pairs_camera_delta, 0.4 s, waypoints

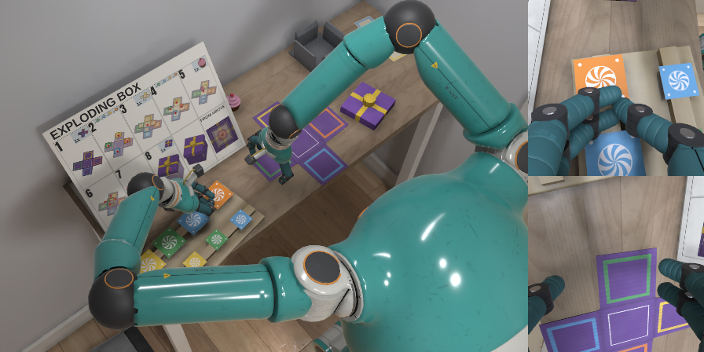R 11 -33 1375, -15 33 93, -62 -76 18, 82, tips 0 -54 146, 12 45 147, -12 45 147. L -132 57 1350, 45 12 89, 63 66 -41, 0, tips 0 5 144, 12 -4 146, -12 -4 146. Base. Camera 2021, 0 -52 -85

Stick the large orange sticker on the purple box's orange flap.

R: position x=-14 y=+3 z=+0 rotation rx=+0.1 ry=-0.2 rz=+0.1 grip=-31 thumb thumb_x=+0 thumb_y=+14 thumb_z=+0 index index_x=+0 index_y=-19 index_z=+0 middle middle_x=+0 middle_y=-19 middle_z=+0 | L: position x=+0 y=+9 z=+15 rotation rx=-0.1 ry=+0.0 rz=+0.0 thumb thumb_x=+0 thumb_y=-5 thumb_z=-2 index index_x=+0 index_y=+5 index_z=-2 middle middle_x=+0 middle_y=+5 middle_z=-1 | base forward=+0 left=+0 turn_left=+0.0
